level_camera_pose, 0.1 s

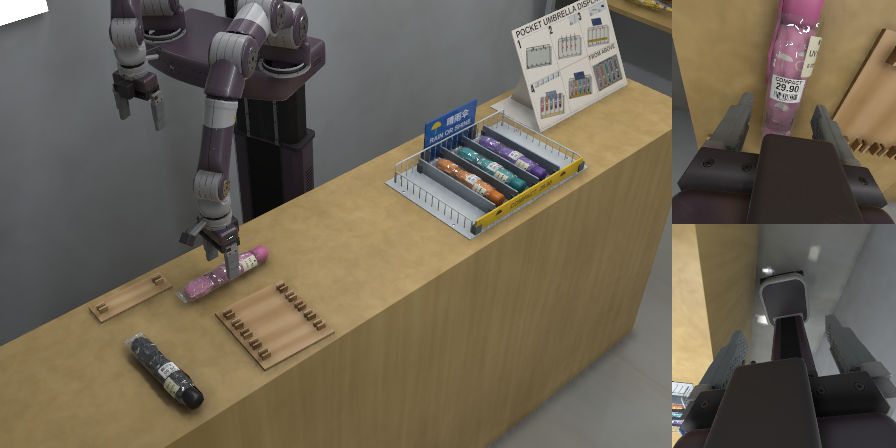R -470 1069 1707, 0 100 0, -88 0 47, 94. L -268 1274 1417, 1 100 1, 65 0 -76, 72. Base. Camera 2277, 0 63 77, 100 1 0
R382767677500600500412500547094 L433819604501600501565500424072 B500500500

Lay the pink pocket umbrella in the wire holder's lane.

L433824605501600500565500424072
